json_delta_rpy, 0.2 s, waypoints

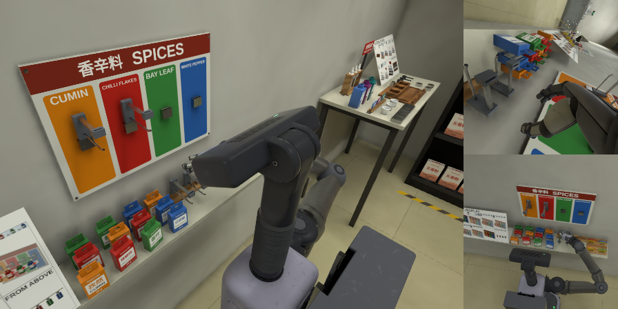R 469 -170 967, 86 0 -51, 0 100 0, 51, tips 13 7 105, 20 71 106, 5 71 105, -9 34 55. Base. Camera -95 290 1522, 53 -61 -58, -73 -68 4

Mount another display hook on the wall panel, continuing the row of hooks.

{"arm": {"position": {"x": 8.9, "y": -15.0, "z": -58.4}, "rotation": {"roll": 0.3, "pitch": -0.3, "yaw": 0.0}, "thumb": {"thumb_x": 0.1, "thumb_y": 0.1, "thumb_z": 0.0}, "index": {"index_x": 0.0, "index_y": 0.2, "index_z": 0.0}, "middle": {"middle_x": 0.0, "middle_y": 0.1, "middle_z": 0.0}, "ring": {"ring_x": 0.0, "ring_y": 0.0, "ring_z": -0.7}}}
